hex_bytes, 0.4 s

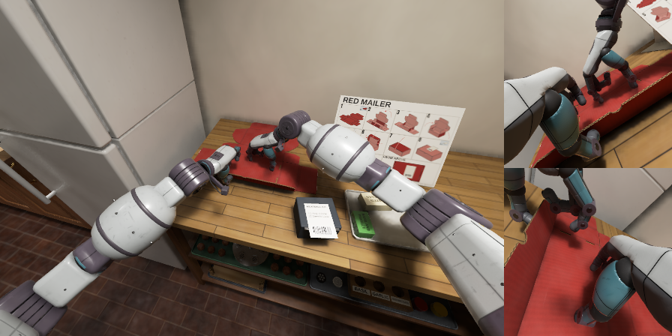R 37 571 617, 1 100 1, -82 0 57, 59, tips 18 4 153, 20 112 154, 9 54 92. L -73 535 549, 18 88 44, -34 47 -81, 37, tips 25 -18 140, 23 -96 141, 8 -54 93. Base. Head -2 44. Camera 593, 0 70 72, 100 0 0

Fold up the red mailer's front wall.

8008008008008008008668008008008008008008008008007535BE953800800800B887EE7EF7FC8008008008008008007FC801801800800
